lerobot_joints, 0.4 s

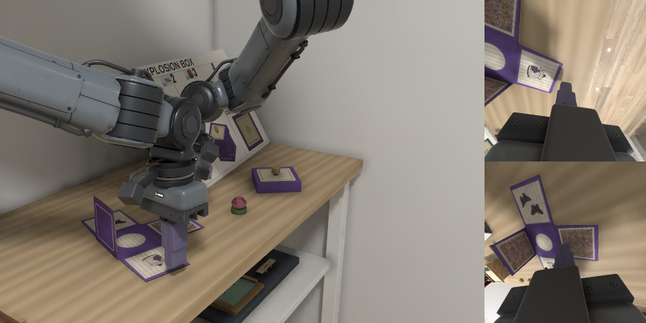R joints 17 3 -24 49 -61 -52 38, 350 -45 37, -24 33 -91, 55 -73 -41, 0. L joints -8 -5 -57 71 25 -71 -8, 186 -76 38, -4 0 -100, -66 -75 2, 0. Torso joints 786. Base. Camera -436 -154 410, 94 -4 -33, -4 -100 0
{"right_j1.pos": 16.6, "right_j2.pos": 3.1, "right_j3.pos": -23.8, "right_j4.pos": 48.6, "right_j5.pos": -61.1, "right_j6.pos": -52.3, "right_j7.pos": 38.0, "right_grip.pos": 0, "left_j1.pos": -8.1, "left_j2.pos": -5.0, "left_j3.pos": -57.3, "left_j4.pos": 71.2, "left_j5.pos": 24.6, "left_j6.pos": -70.8, "left_j7.pos": -7.5, "left_grip.pos": 0, "t1.pos": 786.0, "forward.pos": 0.0, "left.pos": 0.0, "turn_left.pos": 0.0}

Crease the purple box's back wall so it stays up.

{"right_j1.pos": 17.9, "right_j2.pos": 2.5, "right_j3.pos": -25.3, "right_j4.pos": 43.5, "right_j5.pos": -56.9, "right_j6.pos": -49.6, "right_j7.pos": 33.9, "right_grip.pos": 0, "left_j1.pos": -7.9, "left_j2.pos": -6.5, "left_j3.pos": -55.3, "left_j4.pos": 66.8, "left_j5.pos": 22.7, "left_j6.pos": -67.4, "left_j7.pos": -7.2, "left_grip.pos": 0, "t1.pos": 786.0, "forward.pos": -0.1, "left.pos": 0.0, "turn_left.pos": 0.0}
